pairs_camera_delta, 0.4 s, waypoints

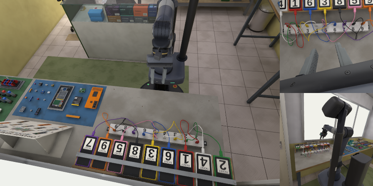R 85 -58 709, -2 89 45, -100 1 -7, 41. Base. Camera 908, -8 -54 -84

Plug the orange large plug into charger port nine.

position x=+3 y=-1 z=-2 rotation rx=+0.0 ry=-0.3 rz=-0.4 | base forward=+0 left=+0 turn_left=+0.0
